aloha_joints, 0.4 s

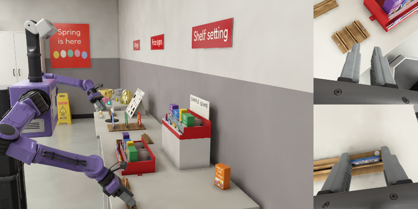R joints 119 109 30 115 32 30 28, 449 -468 41, 68 0 -73, -1 -100 0, 49. L joints 61 119 108 119 123 58 -79, 401 432 249, 49 -50 -71, -71 -70 0, 20. Torso joints 788. Base. Camera 293 -1560 628, 23 96 -18, 97 -24 0
[1.070, 2.084, 1.889, 2.081, 2.149, 1.012, -1.376, 0.22, 2.082, 1.910, 0.521, 2.011, 0.566, 0.532, 0.486, 0.53, 0.788, 0.000, 0.000, 0.000]

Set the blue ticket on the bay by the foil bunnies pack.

[1.071, 2.084, 1.889, 2.081, 2.149, 1.013, -1.376, 0.22, 2.082, 1.911, 0.521, 2.011, 0.566, 0.532, 0.486, 0.47, 0.788, 0.000, 0.000, 0.000]
